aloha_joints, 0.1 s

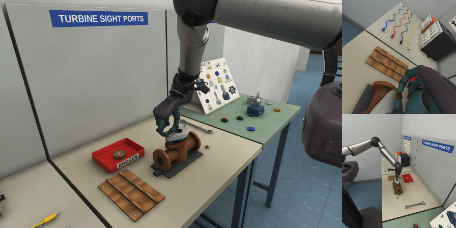R joints -26 78 -53 88 -79 -83 38, 549 41 137, 0 0 -100, 18 98 0, 5, tips 17 32 106, 20 60 108, 6 45 62, -10 43 56, -22 41 51. Torso joints 919. Base. Camera 121 543 505, 58 -71 -40, -78 -63 -1
[-0.462, 1.366, -0.933, 1.535, -1.379, -1.443, 0.657, 0.05, 0.017, 0.032, 0.106, 0.020, 0.060, 0.108, 0.006, 0.045, 0.062, -0.010, 0.043, 0.056, -0.022, 0.041, 0.051, 0.919, 0.000, 0.000, 0.000]

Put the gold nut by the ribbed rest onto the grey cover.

[-0.557, 1.289, -0.879, 1.783, -1.065, -1.147, 0.928, 0.00, 0.017, 0.042, 0.101, 0.021, 0.047, 0.100, 0.006, 0.045, 0.062, -0.010, 0.042, 0.056, -0.021, 0.041, 0.052, 0.921, 0.000, 0.000, 0.000]
